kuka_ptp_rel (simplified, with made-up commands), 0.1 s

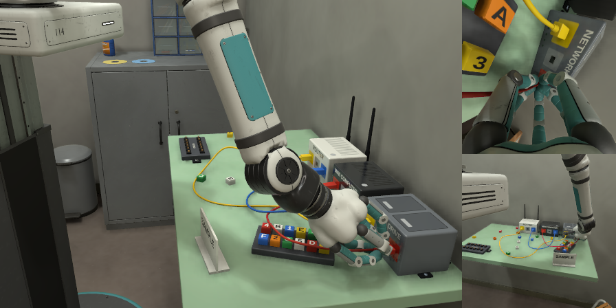R joints 19 80 74 115 35 -113, 778 -113 51, 72 30 -62, 69 -35 63, 6, tips 0 -14 145, 12 -5 146, 3 4 141, -8 11 146, -13 -5 146. Torso joints 861. Base. Camera 659 -753 472, -21 90 -39, 97 23 1

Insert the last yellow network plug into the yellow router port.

PTP_REL {A1 -0.11, A2 -0.01, A3 -0.13, A4 -0.05, A5 -0.11, A6 0.18}
GRIP(0.0)
SET_thumb({thumb_x 0.0, thumb_y -1.1, thumb_z 0.1})
SET_middle({middle_x 1.3, middle_y 0.9, middle_z 1.2})
SET_ring({ring_x -0.6, ring_y 0.8, ring_z 0.9})
SET_little({little_x -1.1, little_y -0.3, little_z 0.5})
